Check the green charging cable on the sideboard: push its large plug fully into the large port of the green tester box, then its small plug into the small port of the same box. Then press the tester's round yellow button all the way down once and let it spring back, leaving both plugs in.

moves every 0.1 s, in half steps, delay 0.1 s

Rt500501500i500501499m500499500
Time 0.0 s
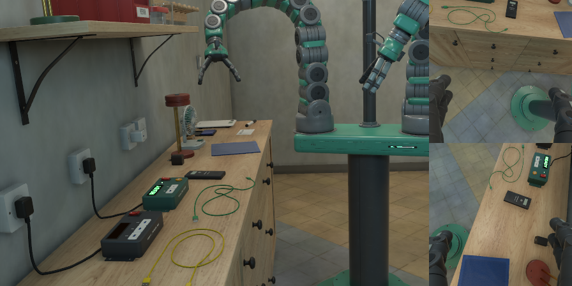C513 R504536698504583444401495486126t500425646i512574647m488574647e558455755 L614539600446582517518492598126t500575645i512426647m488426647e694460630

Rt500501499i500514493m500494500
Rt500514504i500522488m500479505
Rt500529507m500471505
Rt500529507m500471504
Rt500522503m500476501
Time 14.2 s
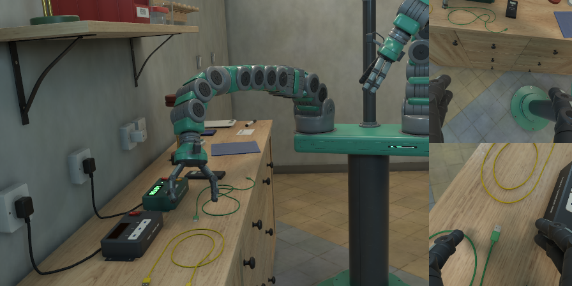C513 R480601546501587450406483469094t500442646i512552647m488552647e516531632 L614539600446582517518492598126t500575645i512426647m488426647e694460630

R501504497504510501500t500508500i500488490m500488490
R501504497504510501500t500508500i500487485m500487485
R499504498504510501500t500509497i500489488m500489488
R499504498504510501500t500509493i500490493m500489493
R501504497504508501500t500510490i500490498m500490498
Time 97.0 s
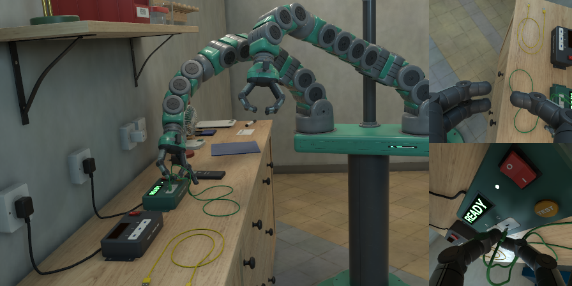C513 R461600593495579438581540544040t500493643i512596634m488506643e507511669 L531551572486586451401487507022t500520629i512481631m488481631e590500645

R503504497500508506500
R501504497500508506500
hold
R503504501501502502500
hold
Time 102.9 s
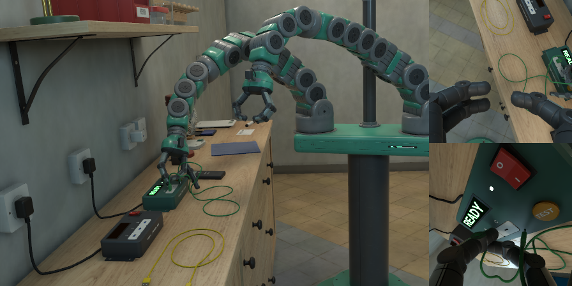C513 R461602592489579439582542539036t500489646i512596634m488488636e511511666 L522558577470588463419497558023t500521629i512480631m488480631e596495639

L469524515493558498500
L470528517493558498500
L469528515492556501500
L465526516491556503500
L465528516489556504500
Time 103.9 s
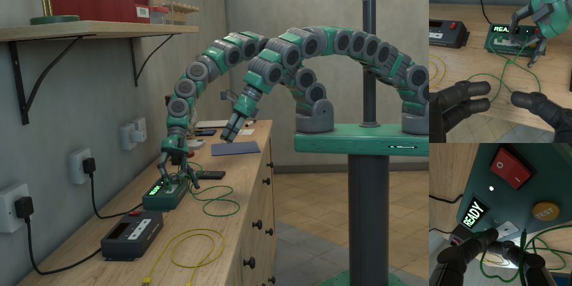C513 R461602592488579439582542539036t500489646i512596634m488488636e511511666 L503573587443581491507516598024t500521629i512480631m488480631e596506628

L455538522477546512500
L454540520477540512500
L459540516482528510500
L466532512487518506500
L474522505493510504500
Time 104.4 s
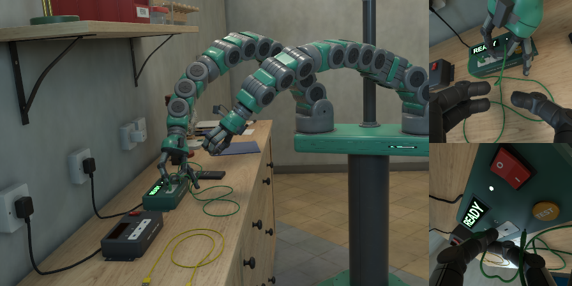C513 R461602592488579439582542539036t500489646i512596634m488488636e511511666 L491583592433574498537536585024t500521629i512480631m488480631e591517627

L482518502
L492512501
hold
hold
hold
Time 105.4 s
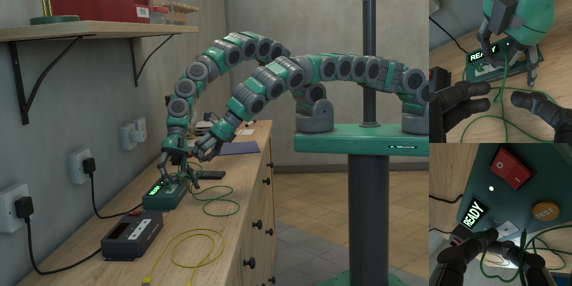C513 R461602592488579439582542539036t500489646i512596634m488488636e511511666 L483588593433574498537536585024t500521629i512480631m488480631e584527628

L477518499e480544503
L484520501e487534500
L488510502e494520500
R500500500 Le498508501
hold
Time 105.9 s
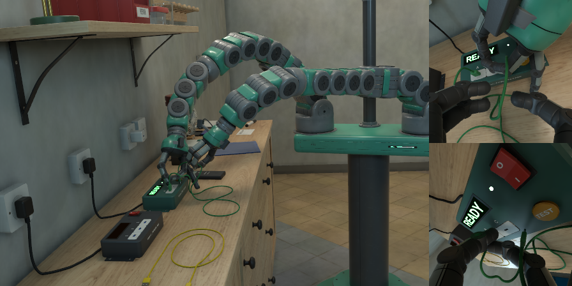C513 R461602592488579439582542539036t500489646i512596634m488488636e511511666 L479593593433574498536535586024t500521629i512480631m488480631e579538628

hold
L496504501t500497500i500503500m500503500
L494508502t500494500i500505500m500505500
Lt500495500i500505500m500505500
Lt500496500i500505500m500505500
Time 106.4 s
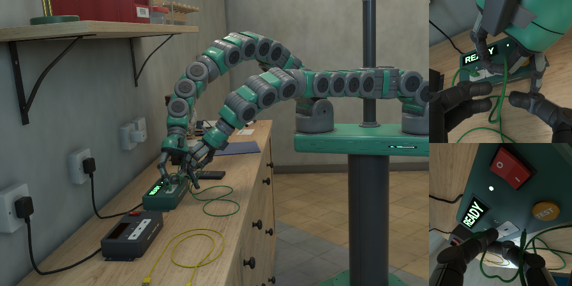C513 R461602592489579439582542539036t500489646i512596634m488488636e511511666 L478594594433574498536535586017t500517629i512483631m488483631e579540628

Lt500497500i500505500m500506500
Li500505500m500505500
Lt500497500i500505500m500506500
Lt500496500i500505500m500506500
Lt500496500i500505500m500506500
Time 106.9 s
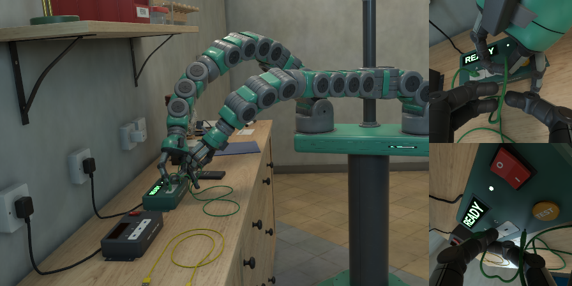C513 R461602592489579439582542539036t500489646i512596634m488488636e511511666 L478594594433574498536535586005t500513630i512490631m488491631e579540628

Lt500496500i500505500
Lt500496500
Lt500496500
Lt500499499i500502499m500502499
Lt500498498i500503498m500504498
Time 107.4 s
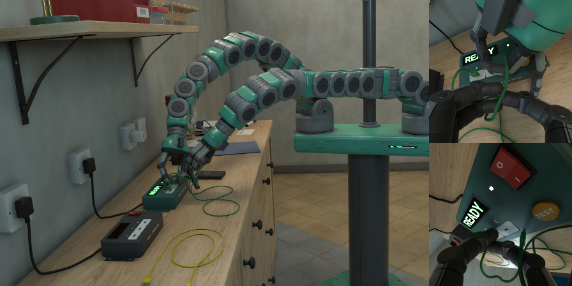C513 R461602592489579439582542539036t500489646i512596634m488488636e511511666 L478594593433574498536535586000t500508630i512495631m488496631e579540628

hold
hold
hold
hold
hold
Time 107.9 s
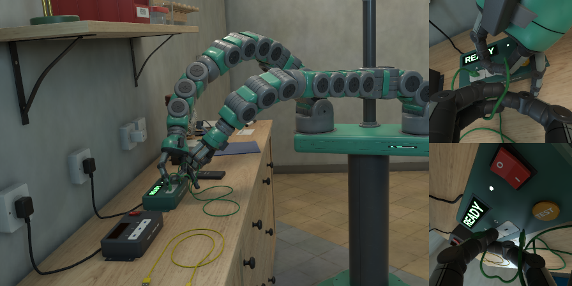C513 R461602592489579439582542539036t500489646i512596634m488488636e511511666 L478594593433574498536535586000t500507629i512497630m488498630e579540628

hold
hold
L500496500
L500492500
L502488499
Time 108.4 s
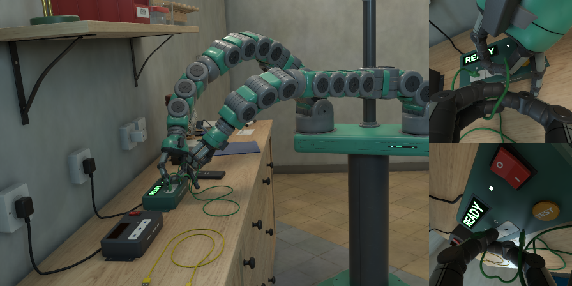C513 R461602592489579439582542539036t500489646i512596634m488488636e511511666 L478593594433574497536535586000t500507629i512497630m488498630e579540628

L502486499
L504484499
L504480499
L504476499
L504472499
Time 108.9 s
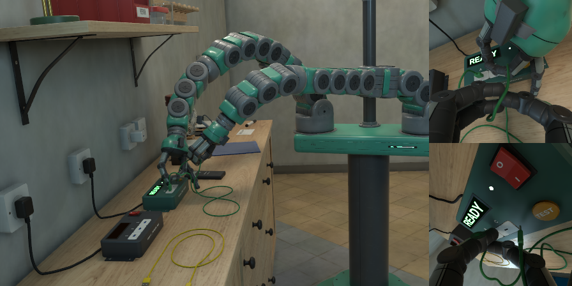C513 R461602592489579439582542539036t500489646i512596634m488488636e511511666 L479589593433574497536536586000t500507629i512497630m488498630e579537628

L506470498
L508470497
R500496506 L508470497i500501500
R503490514500498500500 L509472497
R506482519499492498500 L511476496
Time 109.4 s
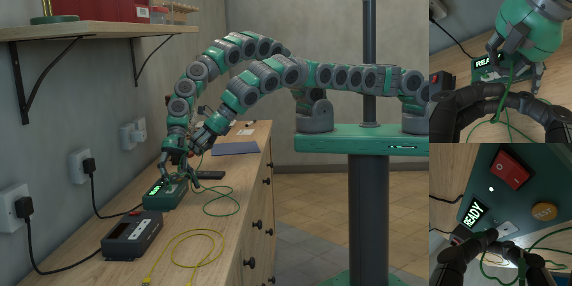C513 R461602593489579439582542539036t500489646i512596634m488488636e511511666 L480581593433574497536535586000t500507629i512497630m488498630e581532628

R512478523499484498500 L513482495
R521474525501476496500 L518492496e514476504
R525470525503470495500 L521500495500500500500e516474503
R528472526502466493500 L523504494e519472500
R531476528502464493500 L525502494e520472497
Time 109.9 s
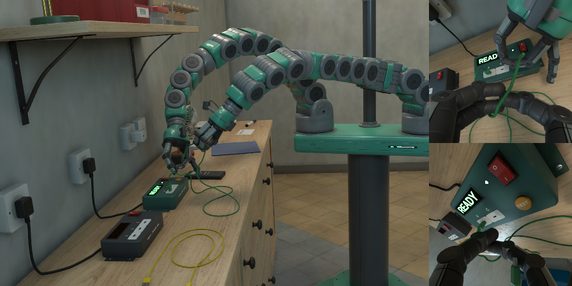C513 R466595599502579439574540554036t500489646i512596634m488488636e509506672 L485579591433574497536536586000t500507629i512498630m488498630e584525628

R528482526502466493500 L524508496
R526486521502470493500 L521506495
R520490516503476495500t500508496 L517504494
R515494512503482495500 L513502495
R506498506
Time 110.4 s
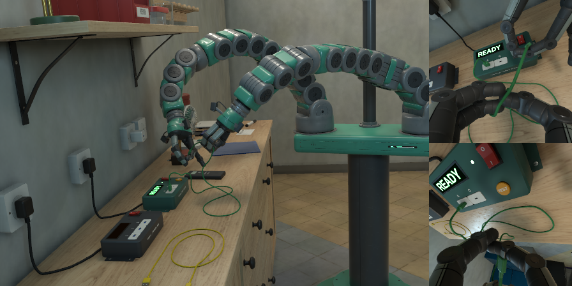C513 R474591605521580444559536572036t500489646i512596634m488488636e504505677 L490580590433574497536536586000t500507629i512498630m488498630e589519627

L502500499
hold
hold
Rt500493499m500514507
Rt500489499m500519508
Rm500519508
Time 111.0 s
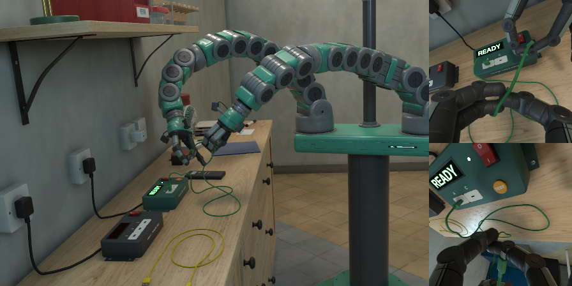C513 R474591605524580444558535574037t500488645i512596634m488489636e503505677 L491580590433574497536536586000t500507629i512498630m488498630e590519627

Rt500494499m500519507
Rm500519504
Rm500518503
Rt500499500
Rt500497501
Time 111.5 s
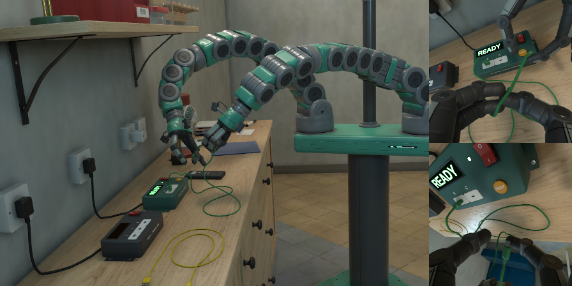C513 R474591605524580444558535574061t500479644i512596634m488517646e503505677 L491580590433574497536536586000t500507629i512498630m488498630e590519627

hold
Rt500498501
hold
hold
hold
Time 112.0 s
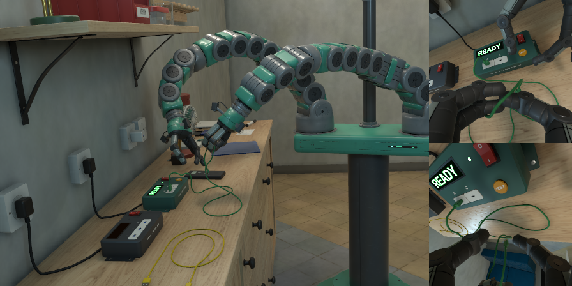C513 R474591605524580444558535574067t500476645i512596634m488524647e503505677 L491580590433574497536536586000t500507629i512498630m488498630e590519627

hold
hold
hold
hold
hold
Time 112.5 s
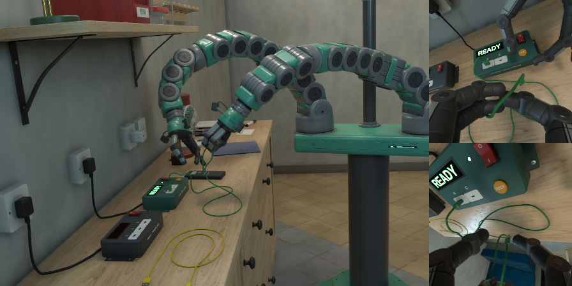C513 R474591605524580444558535574067t500476645i512596634m488524647e503505677 L491580590433574497536536586000t500507629i512498630m488498630e590519627

hold
hold
hold
hold
hold
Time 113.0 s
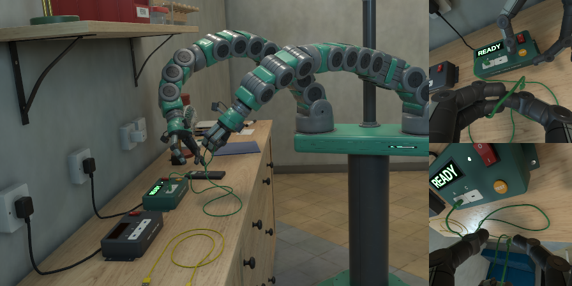C513 R474591605524580444558535574067t500476645i512596634m488524647e503505677 L491580590433574497536536586000t500507629i512498630m488498630e590519627

hold
hold
hold
hold
hold
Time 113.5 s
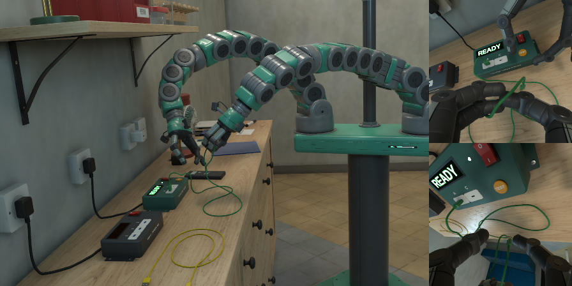C513 R474591605524580444558535574067t500476645i512596634m488524647e503505677 L491580590433574497536536586000t500507629i512498630m488498630e590519627

hold
hold
hold
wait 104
R508504499492502496500
R517510501484504491500
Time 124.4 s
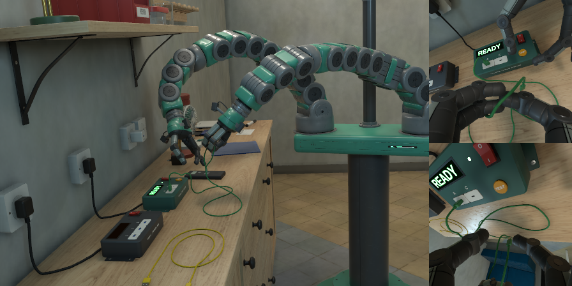C513 R474591605524580444558535574067t500476645i512596634m488524647e503505677 L491580590433574497536536586000t500507629i512498630m488498630e590519627

R525518500477508487500
R529522499471510484500
R530520494474508486500e497526516
R528516490479506488500
R525512485487504492500
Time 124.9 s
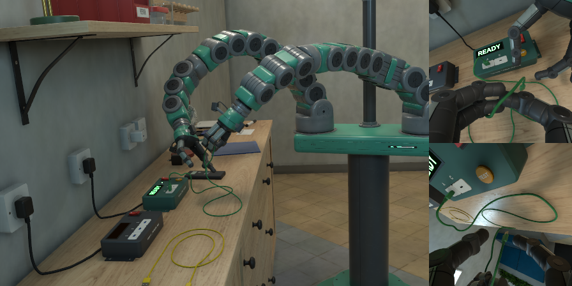C513 R481594604527563427566542562067t500476645i512596634m488524647e502509682 L491580590433574497536536586000t500507629i512498630m488498630e590519627

R523506480492502494500 L500500500
R518504479
R515502482
R513502487
R508502491
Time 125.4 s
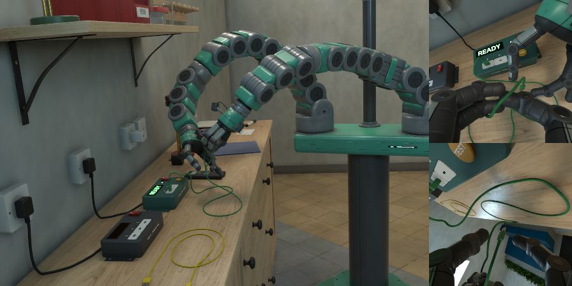C513 R486596599528557423570544557067t500476645i512596634m488524647e503512680 L491580590433574497536536586000t500507629i512498630m488498630e590519627

R504502494
hold
hold
hold
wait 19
R499498503504508501500
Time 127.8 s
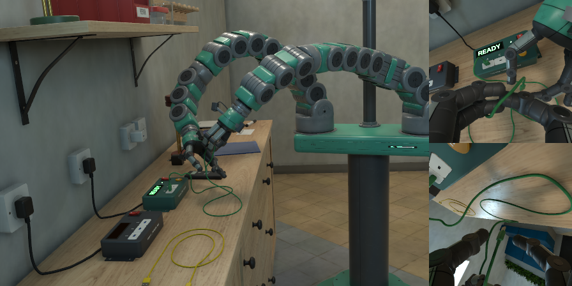C513 R487596598528557423570544557067t500476645i512596634m488524647e504512679 L491580590433574497536536586000t500507629i512498630m488498630e590519627

R497498505506514500500
R499498504
hold
hold
hold
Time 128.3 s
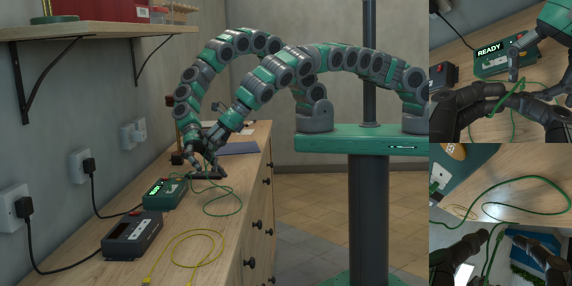C513 R487596599524559423573542554067t500476645i512596634m488524647e506509679 L491580590433574497536536586000t500507629i512498630m488498630e590519627

hold
R499498498
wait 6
Rt500509500m500491500
Rt500521497m500482497
Rm500481496
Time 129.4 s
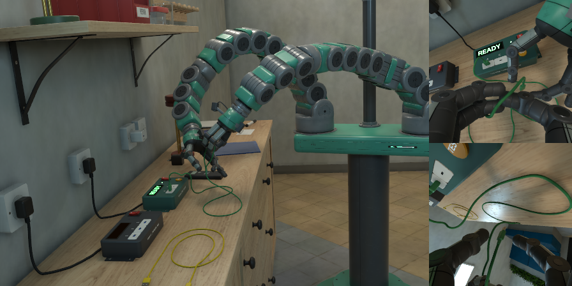C513 R487596599523559423573542554065t500477645i512596634m488523647e506509678 L491580590433574497536536586000t500507629i512498630m488498630e590519627

Rt500512498m500486497
Rt500505499m500491498
Rt500507498m500486495
Rt500510496m500482492
Rt500513495m500479490
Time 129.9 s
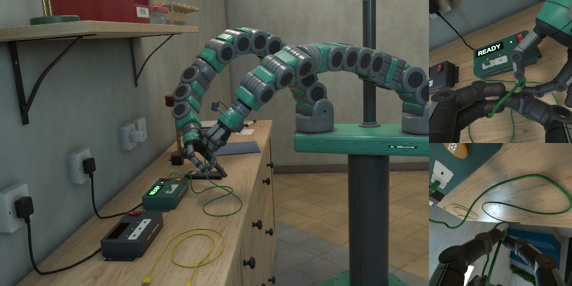C513 R487596599523559423573542554042t500493644i512596634m488508645e506509678 L491580590433574497536536586000t500507629i512498630m488498630e590519627

Rt500515492m500478487
Rt500517491m500477486
Rt500519488
hold
hold
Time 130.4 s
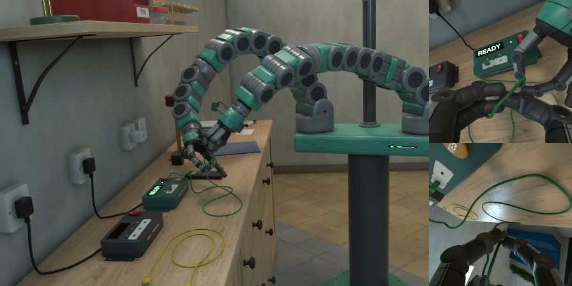C513 R487596599523559423573542554040t500494644i512596634m488506645e506509678 L491580590433574497536536586000t500507629i512498630m488498630e590519627

hold
hold
Lt500504500i500495500m500495500
Rt500501499m500492495 Lt500514501i500484501m500483501
Rt500502499m500488493 Lt500520502i500478501m500479501
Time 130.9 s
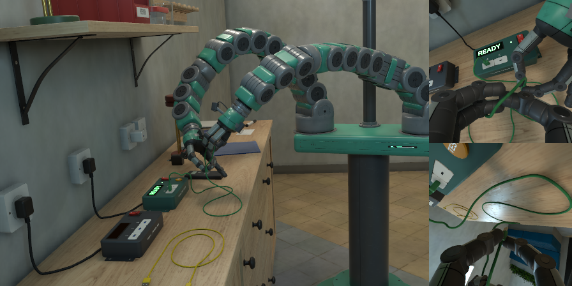C513 R487596599523559423573542554039t500496643i512596634m488507645e506509678 L491580590433574497536536586000t500508629i512497630m488498630e590519627

Rm500484490 Lt500517502i500480501m500480501
Rt500507497m500481488 Lm500487500
Rt500510495m500479487
Rt500514493m500479488
Lt500500499
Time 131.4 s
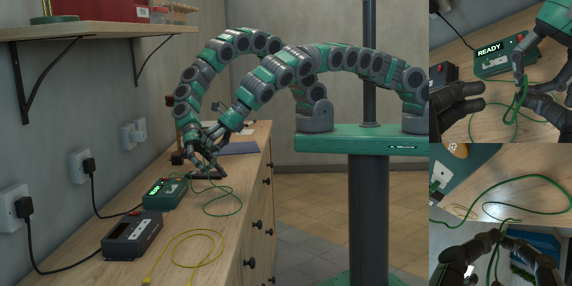C513 R487596599523559423573542554041t500492644i512596634m488506643e506509678 L491580590433574497536536586037t500528631i512474631m488474631e590519627

hold
hold
Rt500505498m500494499
Rt500509496m500491498
Rt500512493m500488496 L503500501
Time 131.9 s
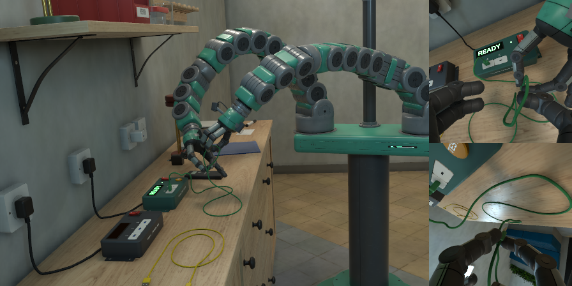C513 R487596599523559423573542554041t500493644i512596634m488506644e506509678 L491580590433574497536536586038t500528630i512473631m488473631e590519627

Rt500516490m500484493 L503500503
Rt500518488m500480490 L504500505
Rt500519487m500477487 L507500508
L510498509
L509494508
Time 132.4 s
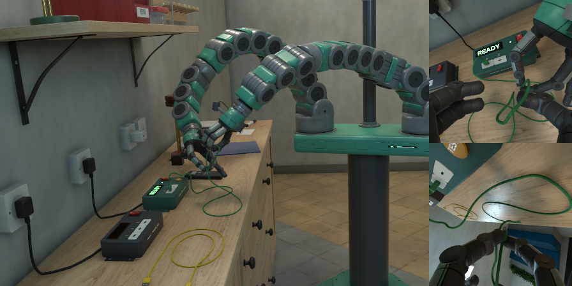C513 R487596599523559423573542554038t500497641i512596634m488508646e506509678 L492580591433574497536536586038t500528630i512473631m488473631e591517627

Rt500498503m500490494 L510488505
Rt500496504m500486491 L514486504
Rt500497504m500483490 L516486503
Rt500503500m500480488 L513488502
Rt500511495m500480488 L511490501
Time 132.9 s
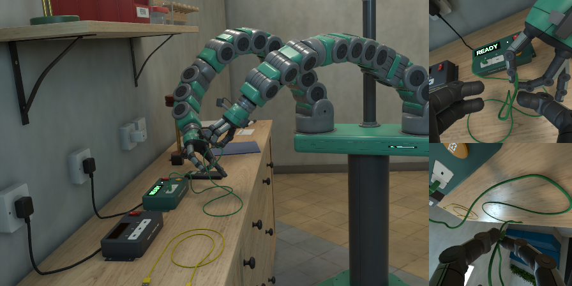C513 R487596599524559423573542554043t500491646i512596634m488505643e506509678 L495577592433574497536536586038t500528630i512473631m488473631e595512627

Rt500519489m500480488 L507492502
L504496501
Rt500508495m500500501
Rt500512492m500499501
Rt500516489
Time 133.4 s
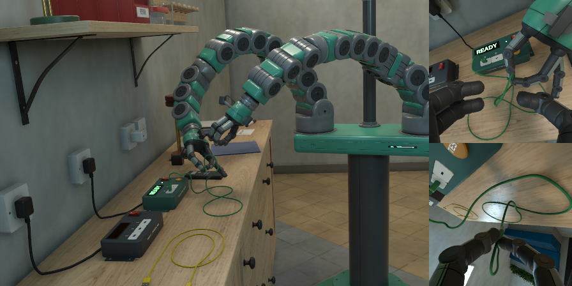C513 R487596599523559423573542554042t500491646i512596634m488504643e506509678 L497576592433574497536536586038t500528630i512473631m488473631e596510627

Rt500519487m500494499
Rt500517488m500488495
Rt500515491m500481491
hold
hold
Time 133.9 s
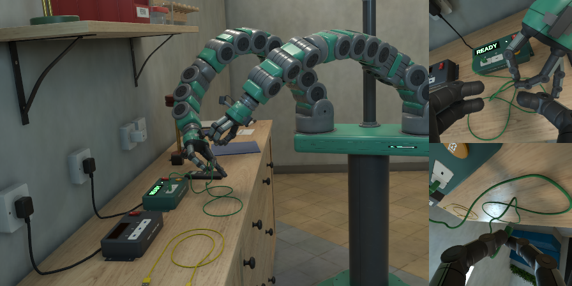C513 R487596599523559423573542554035t500501639i512596634m488510647e506509678 L497576592433574497536536586038t500528630i512473631m488473631e596510627

Rt500493505
Rt500490506
Rt500488506
Rt500494503
Rt500502499m500491495
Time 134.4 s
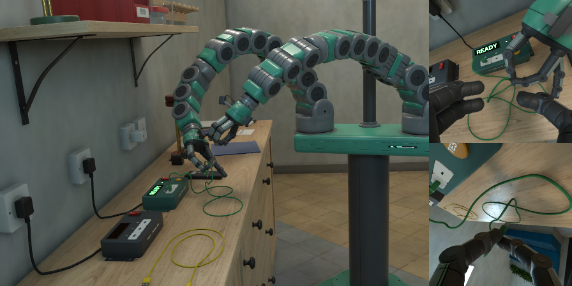C513 R487596599523559423573542554038t500492645i512596634m488499642e506509678 L497576592433574497536536586038t500528630i512473631m488473631e596510627

Rt500505498
Rt500506497
hold
hold
Rt500505498
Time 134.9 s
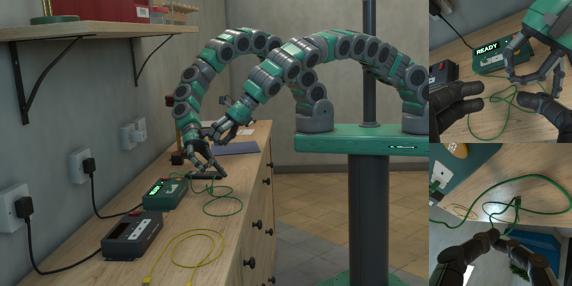C513 R487596599523559423573542554038t500491645i512596634m488495640e506509678 L497576592433574497536536586038t500528630i512473631m488473631e596510627

hold
hold
hold
hold
Rt500505498
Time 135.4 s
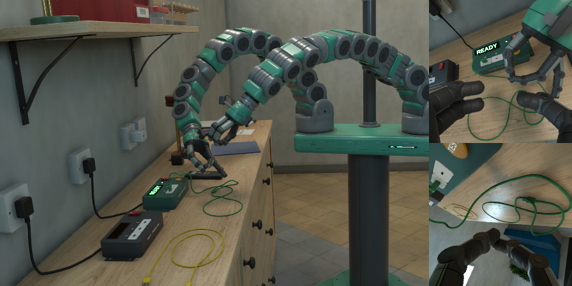C513 R487596599523559423573542554037t500491645i512596634m488495640e506509678 L497576592433574497536536586038t500528630i512473631m488473631e596510627

hold
hold
hold
hold
hold
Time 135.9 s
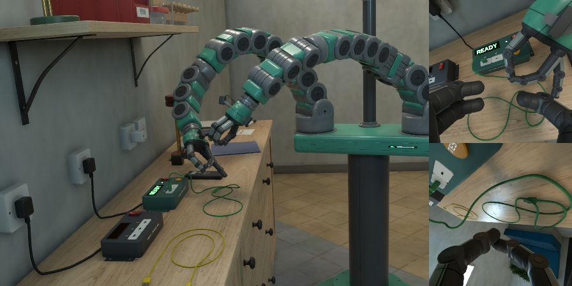C513 R487596599523559423573542554037t500491645i512596634m488495640e506509678 L497576592433574497536536586038t500528630i512473631m488473631e596510627

hold
hold
Rt500485501m500517506
Rm500518505
Rm500518504
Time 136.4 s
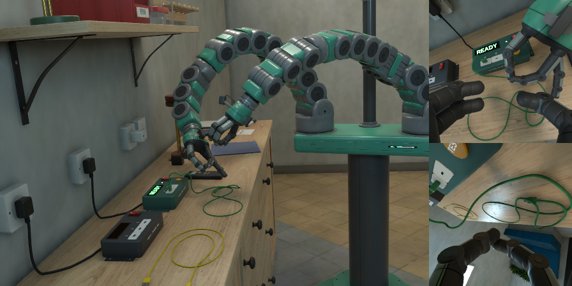C513 R487596599523559423573542554040t500489645i512596634m488496641e506509678 L497576592433574497536536586038t500528630i512473631m488473631e596510627

Rm500518502
Rm500514502
hold
hold
hold
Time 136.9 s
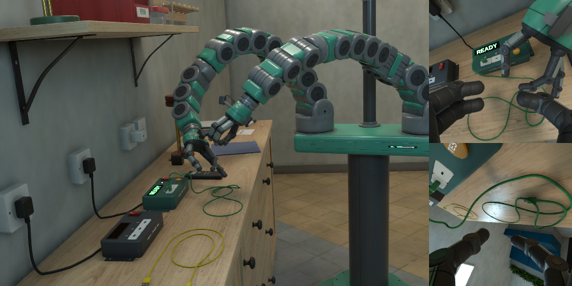C513 R487596599523559423573542554066t500476646i512596634m488522647e506509678 L497576592433574497536536586038t500528630i512473631m488473631e596510627

hold
R496498506 L505508503496506495500t500495500i500506500m500505500
R492496509502496499500 L512518504494512489500
R489494512502494499500 L517526507490518484500t500495500m500505500
R486496515500492500500 L522532507489524480500i500505500m500505500
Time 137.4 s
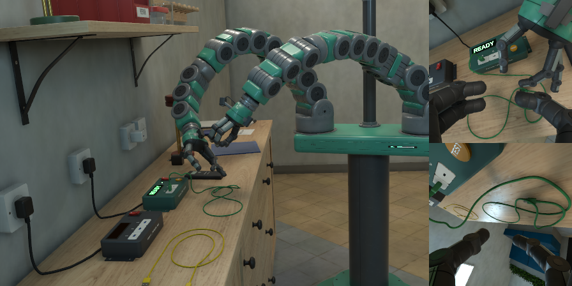C513 R486595600524559423572542555066t500476646i512596634m488524647e505509679 L498577593435576498541536584031t500525630i512477631m488476631e596510627

R485496518500492500500 L525536511488526477500t500498500m500504500
R486496520500492500500 L524538509488526477500t500498500
R485496518500492500500 L523538511488526479500t500501499i500501499
R485496518500492500500 L522536509488524479500t500499499i500502499m500503499
R487496517499494498500 L523534511488524477500t500499500i500500499m500501500
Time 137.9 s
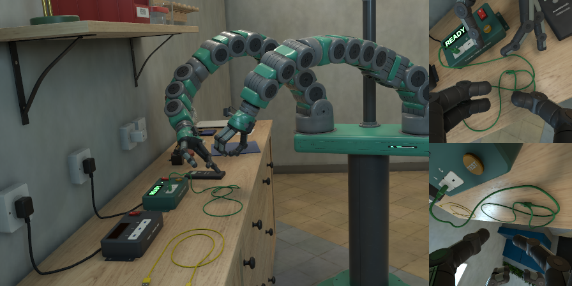C513 R482594604529560425568542560066t500476646i512596634m488524647e501510683 L505587595451587502565535568023t500522630i512481631m488481631e592513627

R490498514499494498500 L520534510487526479500t500499500i500501500
R491498511500494500500 L522536509488526479500t500498500i500499500
R494498508 L520538510488524477500
R497496503 L516540505488524477500
L512540504488524479500
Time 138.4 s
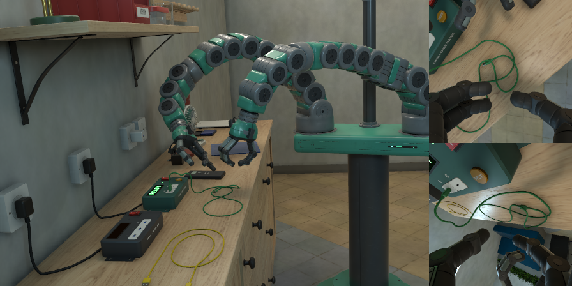C513 R480593608533560427565541564066t500476646i512596634m488524647e497511686 L511596598469595500584527547021t500520629i512482630m488482631e586518629

L507536502489522480500
L507534502490520482500
L503528501491516486500
L504520499495512491500
L502510499498506494500
